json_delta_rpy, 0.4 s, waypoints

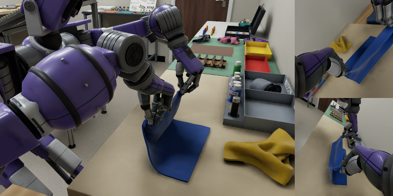R 471 -84 143, 1 0 -100, 41 91 0, 0, tips 14 39 125, 23 51 125, 6 46 125, -10 43 56. L 501 136 133, -12 7 -99, -93 33 14, 0, tips 14 -40 125, 23 -48 125, 5 -48 125, -10 -43 56. Base. Camera 629 -566 455, -30 84 -45, 94 34 0

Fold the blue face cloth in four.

{"right": {"position": {"x": -35.2, "y": 2.6, "z": -4.7}, "rotation": {"roll": -0.1, "pitch": 0.2, "yaw": 0.0}, "thumb": {"thumb_x": 3.9, "thumb_y": 32.1, "thumb_z": -15.4}, "index": {"index_x": -3.4, "index_y": -13.8, "index_z": -6.4}, "middle": {"middle_x": -2.2, "middle_y": -12.9, "middle_z": -7.7}, "ring": {"ring_x": 0.0, "ring_y": 0.1, "ring_z": 0.0}}, "left": {"position": {"x": -31.6, "y": 2.4, "z": 2.0}, "rotation": {"roll": -1.9, "pitch": -3.0, "yaw": -2.7}, "thumb": {"thumb_x": 4.6, "thumb_y": -31.6, "thumb_z": -15.1}, "index": {"index_x": -3.8, "index_y": 14.2, "index_z": -6.3}, "middle": {"middle_x": -0.6, "middle_y": 13.1, "middle_z": -7.8}, "ring": {"ring_x": 0.0, "ring_y": 0.0, "ring_z": -0.1}}, "base": {"forward": 0.0, "left": 0.2, "turn_left": 0.0}}
